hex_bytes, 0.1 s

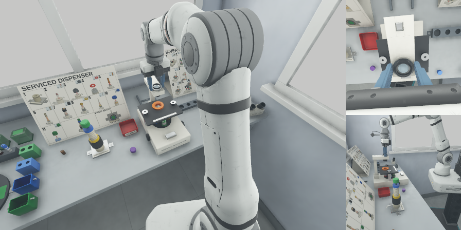R -72 414 580, -2 100 4, 89 0 45, 45. Base. Camera 1525, 0 72 69, 100 0 0

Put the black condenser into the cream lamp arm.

8038007F1800800800809800800800
